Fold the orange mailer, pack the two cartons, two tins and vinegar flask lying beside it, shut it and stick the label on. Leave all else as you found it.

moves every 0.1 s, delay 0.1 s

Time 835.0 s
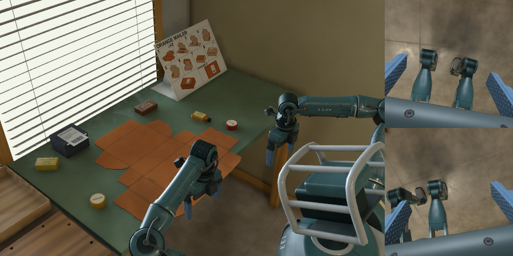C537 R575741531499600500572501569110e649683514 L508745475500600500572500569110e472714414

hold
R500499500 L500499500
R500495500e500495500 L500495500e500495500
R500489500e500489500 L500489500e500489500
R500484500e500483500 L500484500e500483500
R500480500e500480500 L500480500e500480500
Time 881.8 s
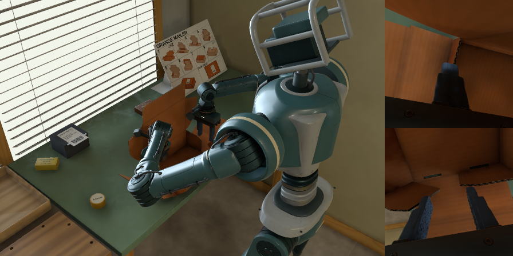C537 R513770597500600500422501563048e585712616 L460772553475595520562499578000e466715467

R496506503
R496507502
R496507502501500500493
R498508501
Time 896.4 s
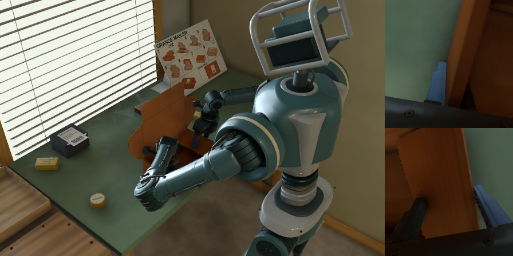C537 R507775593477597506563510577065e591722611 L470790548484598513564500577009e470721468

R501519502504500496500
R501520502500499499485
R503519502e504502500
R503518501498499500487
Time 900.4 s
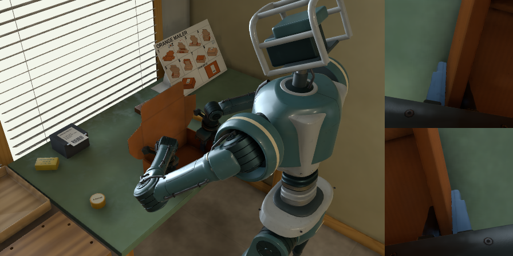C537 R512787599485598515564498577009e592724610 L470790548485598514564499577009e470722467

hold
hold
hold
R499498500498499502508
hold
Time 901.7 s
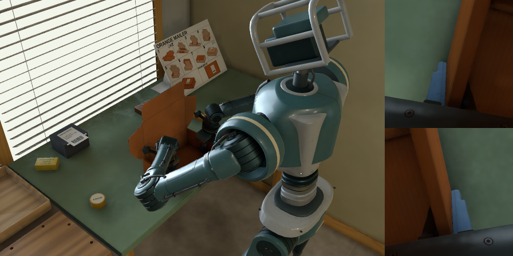C537 R511790600483598514564500577010e592725609 L470790549484598513564500577009e471722468

hold
R500506498500499499514 L500506498500500500515
hold
R501505499
hold
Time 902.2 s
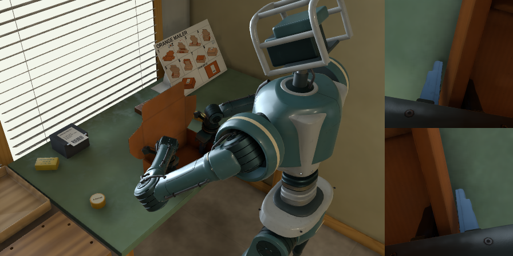C537 R511790599483598513563500577024e592725609 L470790548484598513563500577023e471722468

R501500500500501499516 L500502499500500500516
R501491500 L500492499e496494499
R501475500 L500476499
R503455500e502483513 L501456499
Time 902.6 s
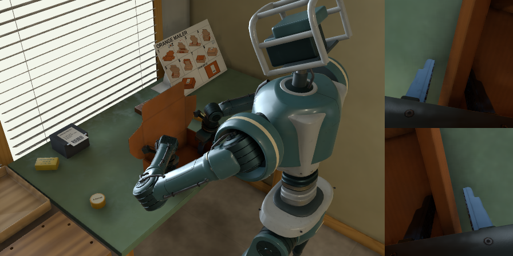C537 R511788599484598513564500577040e592725609 L470788548484598513563500577040e470721468

R507445503e505478517 L498446495
R514445512 L487448488
R524454522500500500540 L473459481500500500540
R533468534 L460478474
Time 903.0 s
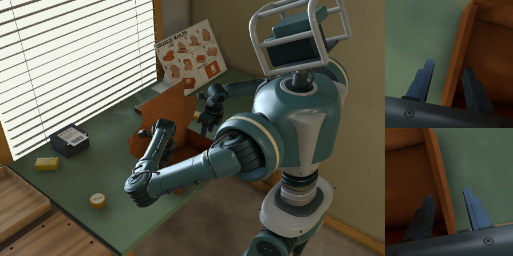C537 R514768601484598513564500577040e594717616 L468769546484598514563500577040e465713464

R539481541 L452494469
R542490544 L449502468
R544496544501499500500 L447504468500500501500e498487472
R545505542 L448505468e499487476
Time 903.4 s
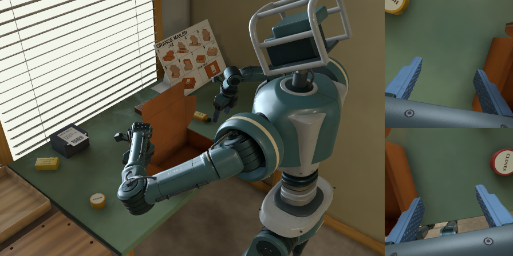C537 R532758619483598513564500577076e612707621 L447764532484598514564500577076e462707451

R545514538 L448504468
R545522535 L448504468
R538523528 L457504473501499501500
R522514515 L476503485
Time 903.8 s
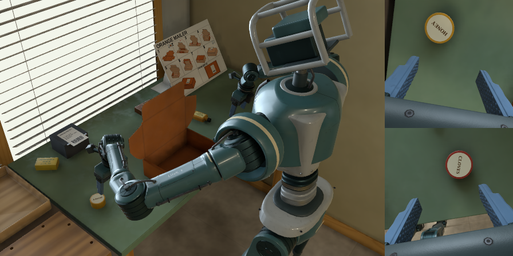C537 R548763633483597514563500578080e632698620 L427765521483598514564500577080e462703443

hold
hold
hold
hold
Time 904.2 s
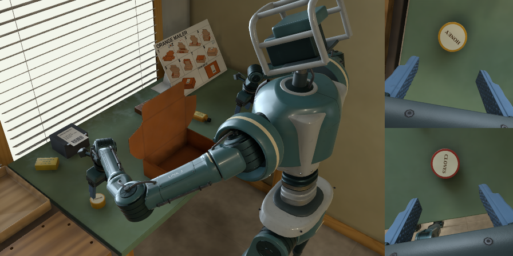C537 R554766637483597514563500578080e636696619 L421766517483597515563500578080e463702441

R492514506 L500500500
R483528512
R480537514
R482536514 L500500500
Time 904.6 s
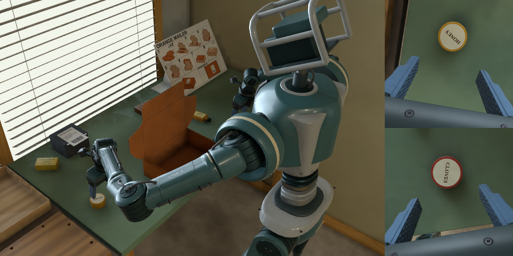C537 R551772639483597514563500578080e632700619 L421766517482597514563500578080e463702441

R487537511e479518499
R491537508
R495524505
R498509501
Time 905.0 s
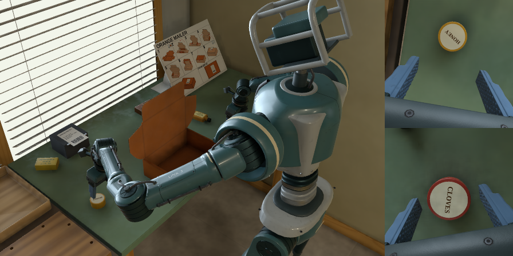C537 R545789644483598514563500578080e623709618 L421766517482597514563500578080e463702441

hold
hold
hold
R500500500500500500460
hold
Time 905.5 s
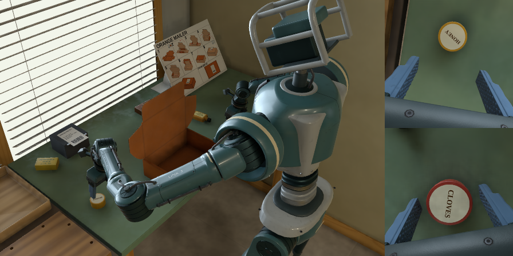C537 R544790644483597514563500578080e622710618 L421766517482597514563500578080e463702441

hold
hold
hold
hold
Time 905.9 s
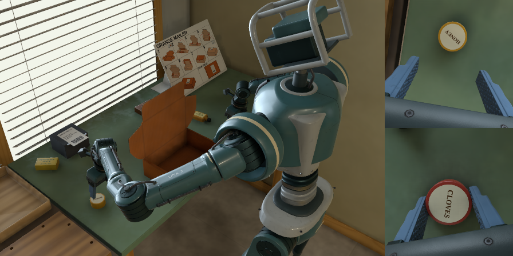C537 R544789644483597514563500578055e622710618 L421766517482597514563500578080e463702441

hold
hold
R498480494
R494461485
R486459473
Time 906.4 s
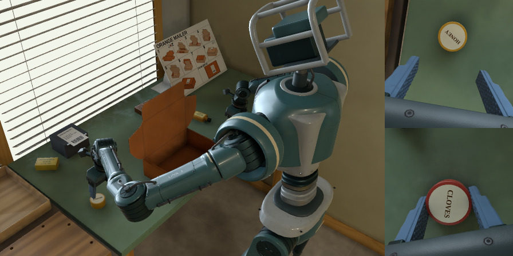C537 R544787643483597514563500578055e622709618 L421766517482597514563500578080e463702441

R479471462
R474479456
R473482454
R473483454
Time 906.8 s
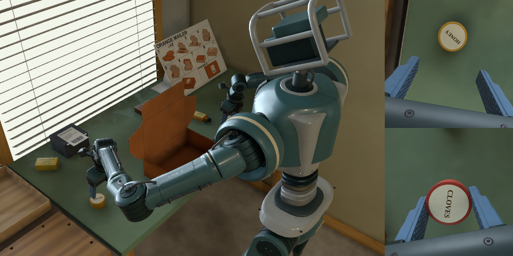C537 R536773629483597514563500578055e620708619 L421766517482597514563500578080e463702441

R473483455e469510499
R473484455e466509498
R473484455
R472486454
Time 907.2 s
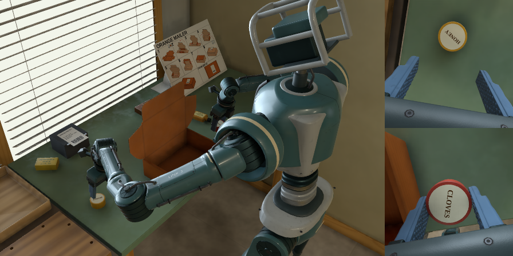C537 R525766610483598514563499578055e607713619 L421766517482597514563500578080e463702441

R471489455
R468493454500500501500
R467496455
R467499456
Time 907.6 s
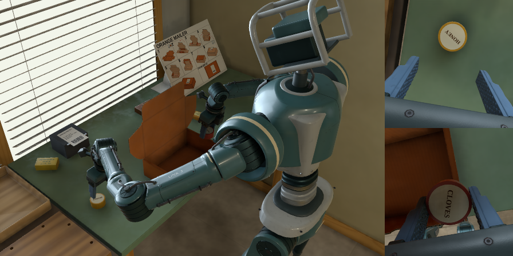C537 R512762590483597514563500578055e589718614 L421766517482597514563500578080e463702441

R466501457e455505475
R465503456e456503472
R465503457e458502470
R465503456e460501467
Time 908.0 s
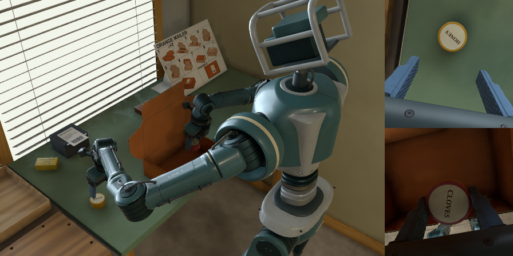C537 R500762574483597515563499578055e570721603 L421766517482597514563500578080e463702441

R468502460
R480500474
hold
R500500500
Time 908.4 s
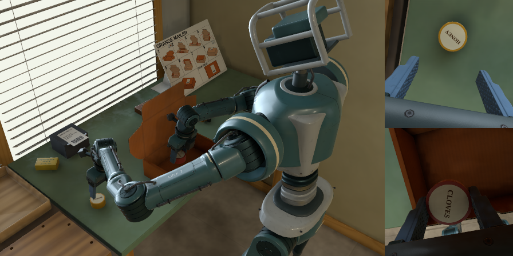C537 R485763556483597515563499578055e556721590 L421766517482597514563500578080e463702441

hold
R500503500
R501517500
R503532500
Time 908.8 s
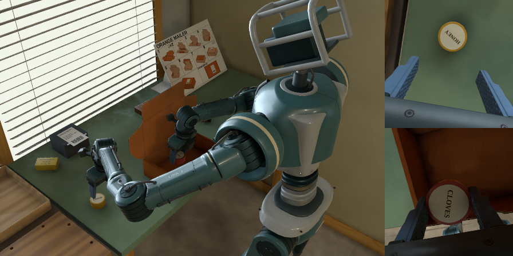C537 R485763556483597514563500578055e556721590 L421766517482597514563500578080e463702441

R504540499
R504540498
R503541498
R501537499
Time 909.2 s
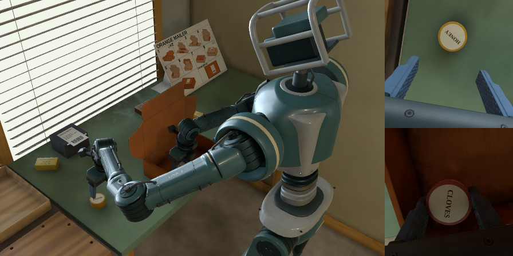C537 R487779556483597514563500578055e559726588 L421766517482597514563500578080e463702441

R500524500
R500508500500500500510e500500500
hold
hold
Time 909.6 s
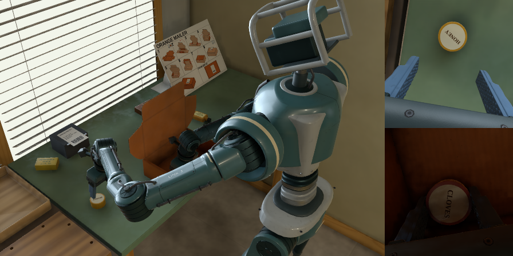C537 R487789555483597515563499578057e561729585 L421766517482597514563500578080e463702441

R500500500
hold
hold
R501474499 L492513506
R503449500 L485527512
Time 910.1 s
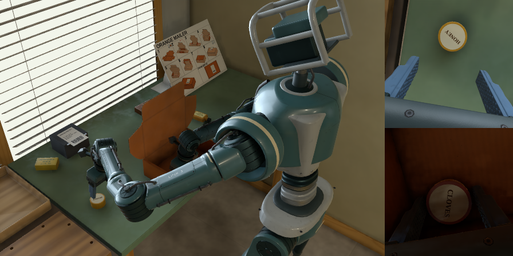C537 R487789555483597515563499578065e560729586 L421766517482597514563500578080e463702441

R507439509e499482521 L483536516
R514447521500499500508e506482527 L484537515
R521464537e520487534 L488538512
R526481549500498500500e533491537 L492537508
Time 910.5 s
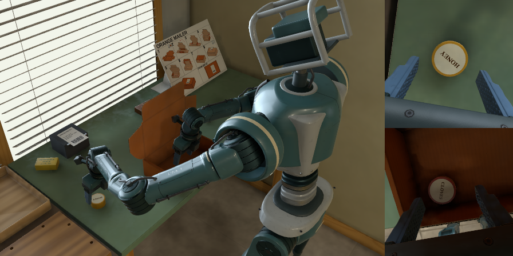C537 R491765560482597514562500578073e561723593 L414781523483597514563500578080e463708452

R529493557500498499500e541492536 L496524504
R529498558500498499500e545490533 L498509502500500500460
R529501557500498499500
R529501557500498500500
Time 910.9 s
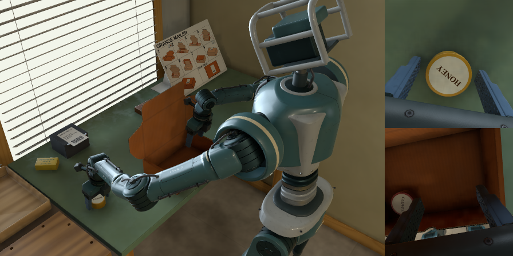C537 R501762581482597514560500580073e577719608 L412789525483597514563500578076e464712459

R528501557500498500500
R528500557500498499500
R528500557500498499500
R528500557501498500500
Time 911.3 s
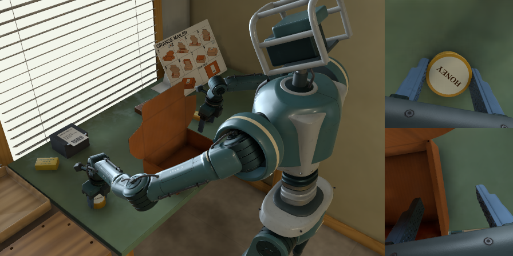C537 R515762608482598512557500582073e596714617 L412789525483597514563500578054e464712459

R528501558501498500500
R525501558500498500500
R514503559500498499500e512488505
R501507559500497499500e494492504
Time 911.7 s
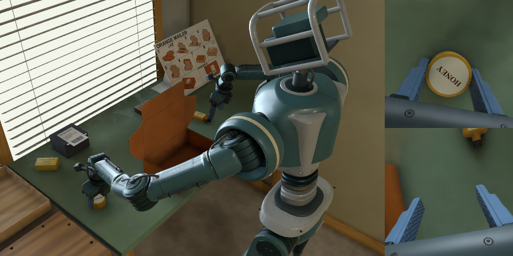C537 R526762632481597512555500584073e610708621 L412789525483597514563500578054e464712459

R483510558
R473511550501498500500
R478507529 L500500500
R491502510
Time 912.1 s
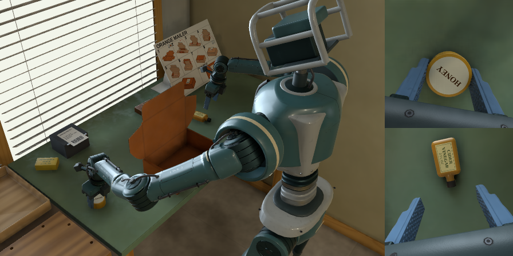C537 R519766655481598511552500585073e601706622 L412789525483597514563500578054e464712459

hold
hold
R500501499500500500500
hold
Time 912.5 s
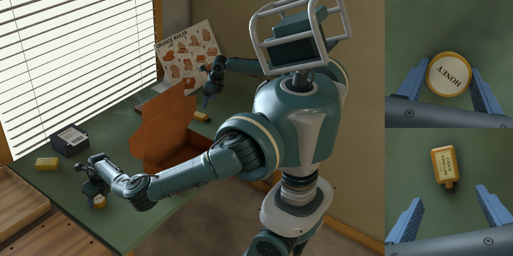C537 R518766656481597512552500585073e598707621 L412789525483597514563500578054e464712459

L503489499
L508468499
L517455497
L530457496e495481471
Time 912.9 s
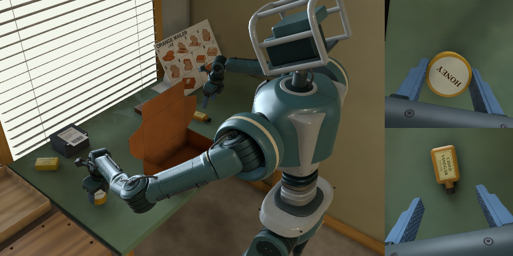C537 R518766656481597512552500585073e598707621 L415781524482597515563500578055e464710456

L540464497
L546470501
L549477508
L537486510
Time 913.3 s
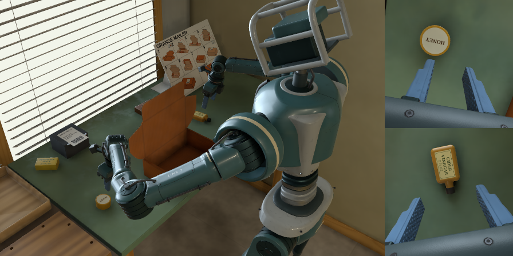C537 R518766655481597512552500585073e598707621 L432766524482597515563500578040e462704445

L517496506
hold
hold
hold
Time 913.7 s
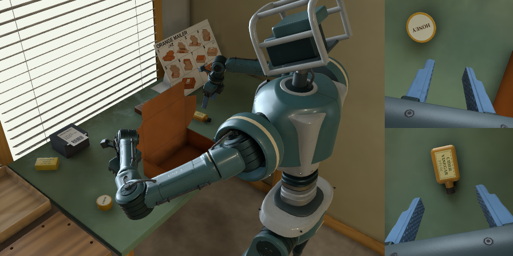C537 R518766655481597512552500585073e598707621 L438764526482597514563500578040e462704445

L490502489500500500540
L480503478
L474504471
L476504474500501500500
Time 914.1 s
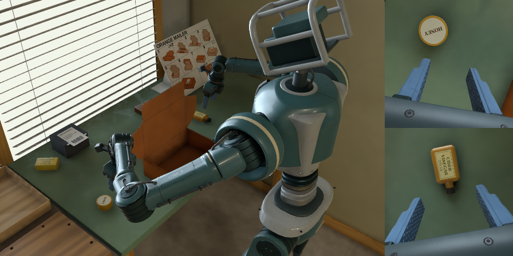C537 R518766656481597512552500585073e598707621 L434765522483597514563500578051e463703441

L485503484
hold
L500500500
hold
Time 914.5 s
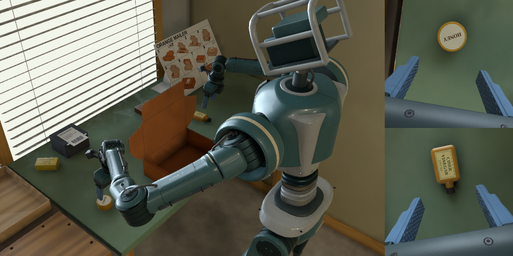C537 R518766656481597512552500585073e598707621 L428766515483597514564500577080e464702437

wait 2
L493513506
L485527513
L483536515
L484536514
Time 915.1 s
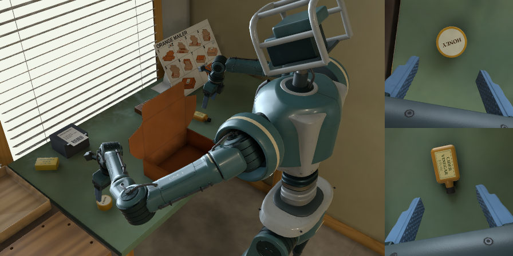C537 R518766655481597512552500585073e598707621 L425771517483598514563500577080e464704441

L487538510
L491537507
L495524504
L498509502
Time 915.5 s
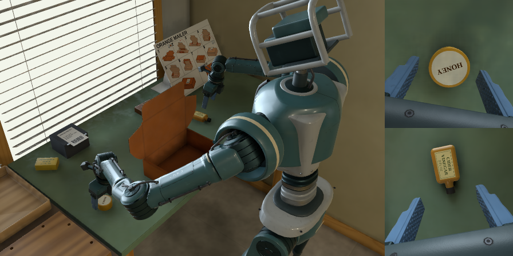C537 R518766655481597512552500585073e598707621 L420787522483598514564500577080e465711451

L500501500
hold
hold
L500500500500500500460
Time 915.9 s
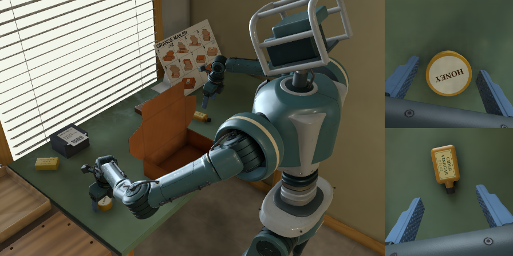C537 R518766655481597512552500585073e598707621 L419789522483597514564500577080e465712453

hold
hold
hold
hold
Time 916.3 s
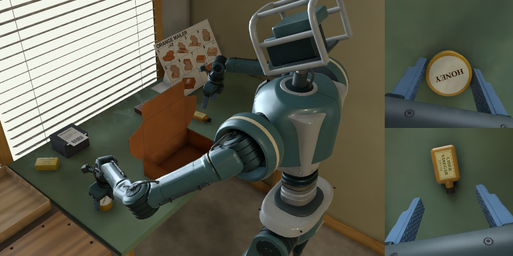C537 R518766655481597512552500585073e598707621 L419789522483597514564500577056e465712453

hold
hold
hold
L505477499e495487490
L512454499
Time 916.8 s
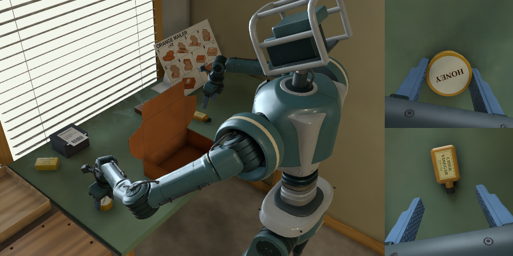C537 R518766655481597512552500585073e598707621 L419789522483597514564500577054e465712453

L523446500
L535454503
L544464510
L548473517
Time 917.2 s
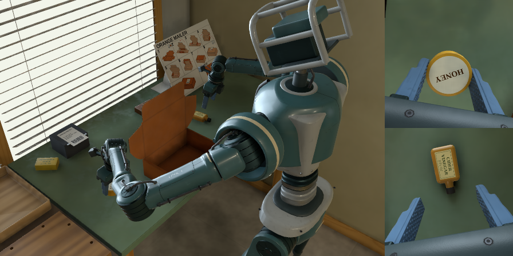C537 R518766655481597512552500585073e598707621 L431769523482597514564500577054e463705444

L549483526
L549491532
L548497535e499509532
L548499537e500510537
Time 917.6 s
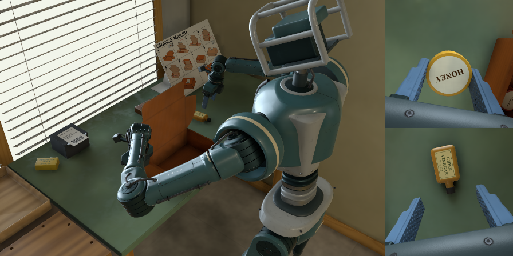C537 R518766655481597512552500585073e598707621 L451762533483597514563500577054e463706449

L547500537e503512540
L548500537e507513542
L547499537e510511544
L547500536e512510545
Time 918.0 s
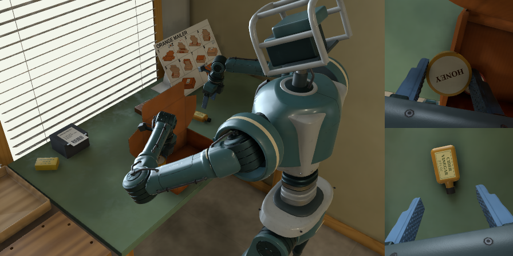C537 R518766656481597512552500585073e598707621 L471762549483597514563500577054e464711465

L547500536
L547500536
L547500536
L544500534
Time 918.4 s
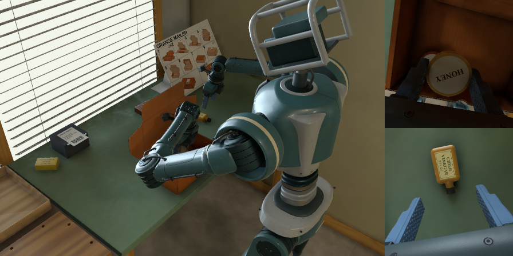C537 R518766655481597512552500585073e598707621 L488762562483597514563500577054e470715485

L528499521
L511500508
L500500500
hold
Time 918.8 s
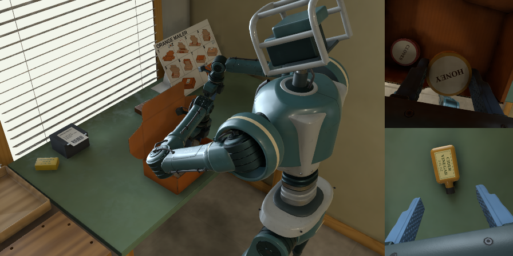C537 R518766656481597512552500585073e598707621 L500762572483597514563500577054e477717496

hold
hold
L501516499
L502533498e505510496
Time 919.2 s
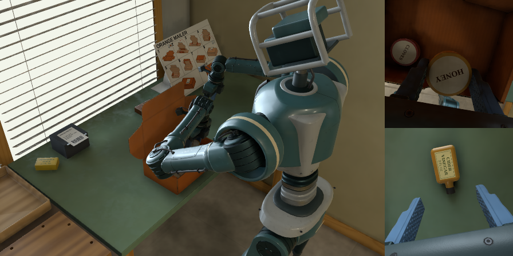C537 R518766656481597512552500585073e598707621 L500763572483597515564500577054e477717496

L503542497e507513495
L503541498e508513495
L503541498
L501537499
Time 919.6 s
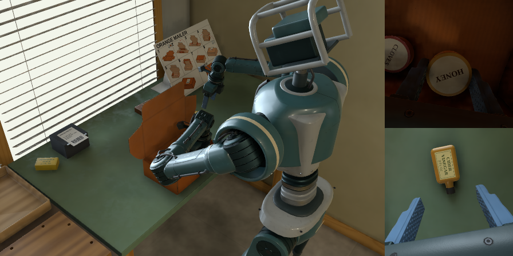C537 R518766656481597512552500585073e598707621 L501778571483598514563500577054e480722494

L500523499
L500509500500500501510
L500501500
hold
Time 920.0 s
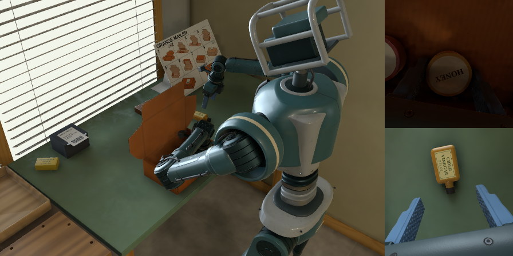C537 R518766655481597512552500585073e598707621 L502788571482597514564500577063e483725494

hold
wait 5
L500500499
hold
hold
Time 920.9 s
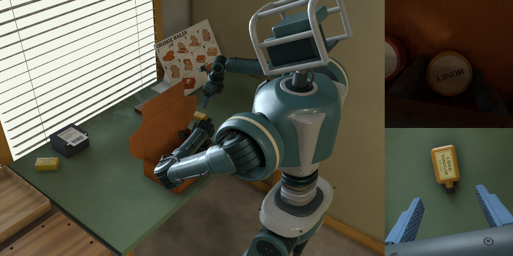C537 R518766655481597512552500585073e598707621 L501788570482597514563500577064e483725494

L500500500
R499502501 L500496500
R491514505500501500500 L501475500
R483527509500502500500 L501453498
R480535510500502500500 L497443492e481480497
